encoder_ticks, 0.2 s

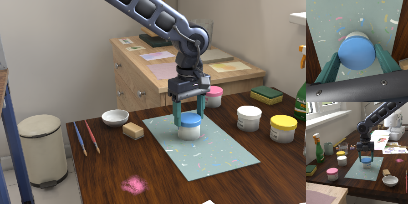R joints -67 57 16 72 -17 54 -107, 361 788 62, 0 0 -100, 23 -97 0, 68. Camera 1132 435 486, -87 28 -40, 32 95 -3
1289,2698,2233,2863,1851,2658,826,68

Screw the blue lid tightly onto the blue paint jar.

1288,2703,2234,2859,1852,2657,826,58
